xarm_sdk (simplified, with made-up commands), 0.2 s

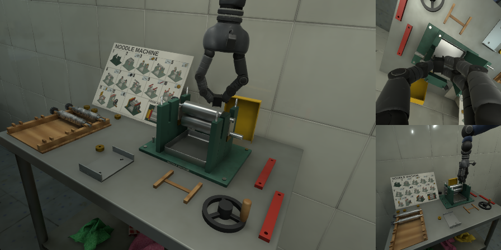R 660 -562 1016, 0 1 -100, 5 100 1, 18, tips 0 -21 176, 15 20 178, -15 19 178. Camera 60 -482 1193, 91 -1 -42, 3 -100 8
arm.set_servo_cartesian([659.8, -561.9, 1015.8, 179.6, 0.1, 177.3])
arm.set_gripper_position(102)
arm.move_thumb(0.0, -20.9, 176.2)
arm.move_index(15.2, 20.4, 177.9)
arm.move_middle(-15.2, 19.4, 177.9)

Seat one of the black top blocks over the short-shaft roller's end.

arm.set_servo_cartesian([674.1, -593.0, 1027.9, 180.0, 0.3, 158.8])
arm.set_gripper_position(19)
arm.move_thumb(0.0, -3.5, 169.6)
arm.move_index(15.2, 6.5, 172.9)
arm.move_middle(-15.2, 5.5, 173.0)
